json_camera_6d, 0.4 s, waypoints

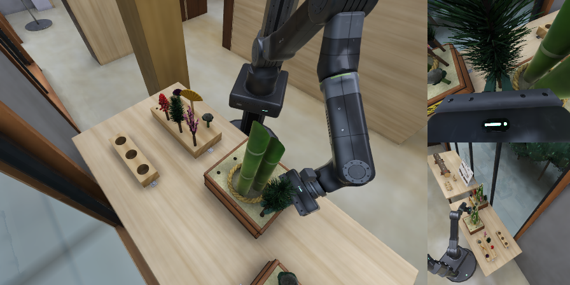R 150 183 537, -77 54 34, -30 -78 55, 11. Camera 736, 0 -58 -82
{"arm": {"position": [0.150, 0.183, 0.537], "rotation": [-0.560, -0.323, -0.763, -0.300, -0.780, 0.550], "gripper": 0.011}}

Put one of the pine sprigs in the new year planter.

{"arm": {"position": [0.151, 0.207, 0.571], "rotation": [-0.560, -0.322, -0.763, -0.300, -0.780, 0.550], "gripper": 0.000}}
